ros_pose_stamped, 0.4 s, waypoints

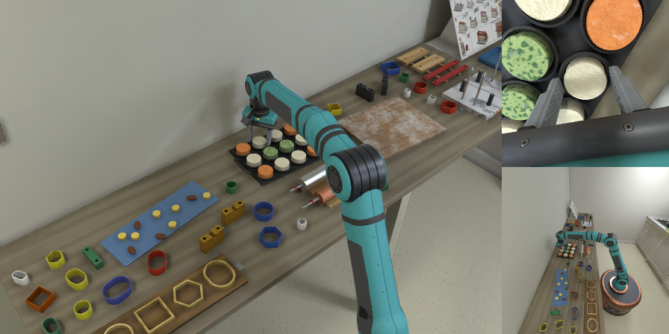R 726 -514 32, 0 0 -100, 99 14 0, 57. Camera 79 742 1181, 35 -65 -67, -88 -48 0
pose: {position: {x: 0.7257, y: -0.5142, z: 0.0318}, orientation: {x: 0.655, y: 0.755, z: 0.002, w: 0.000}}
gripper: {position: 0.0571}

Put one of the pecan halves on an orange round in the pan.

pose: {position: {x: 0.7333, y: -0.4880, z: 0.0709}, orientation: {x: 0.649, y: 0.761, z: 0.002, w: -0.001}}
